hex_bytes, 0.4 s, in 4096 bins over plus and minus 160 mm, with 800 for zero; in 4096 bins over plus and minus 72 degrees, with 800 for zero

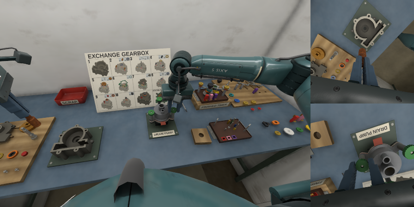R 80 385 355, 0 100 -1, -100 0 -8, 27. L -378 260 228, 0 100 1, 55 1 -84, 5. Base. Head -9 45. Camera 1361, 0 70 71, 100 0 0

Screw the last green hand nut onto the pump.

8028048047F780BD55FFF800800800800800800FFF800800800800800
